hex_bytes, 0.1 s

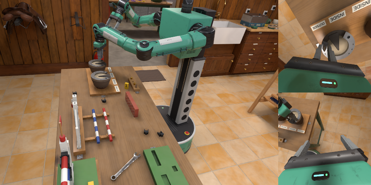R -195 432 1612, -44 82 -36, -63 0 77, 110. L -233 575 1317, 0 100 0, -29 0 -96, 21. Base. Camera 698, 5 55 84, 100 -9 0

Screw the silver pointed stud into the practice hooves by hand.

8008008008008008000008008008007FB80655DCF0800800800
